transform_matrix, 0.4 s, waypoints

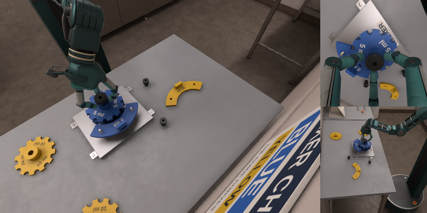R 556 -146 124, 0 1 -100, -33 94 1, 49, tips 0 -32 152, 29 17 152, -28 16 152. Base. Camera 931 -194 575, -42 32 -85, 65 76 -3
matrix: -0.944 -0.331 -0.005 0.556 -0.331 0.944 0.007 -0.146 0.002 0.008 -1.000 0.124; gripper: 0.049; thumb: 0.000 -0.032 0.152; index: 0.029 0.017 0.152; middle: -0.028 0.016 0.152
base: 0.000 0.000 0.000

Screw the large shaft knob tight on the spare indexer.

matrix: -0.484 -0.875 0.002 0.554 -0.875 0.484 0.001 -0.146 -0.002 -0.002 -1.000 0.124; gripper: 0.021; thumb: 0.000 -0.017 0.147; index: 0.013 0.008 0.146; middle: -0.010 0.006 0.146
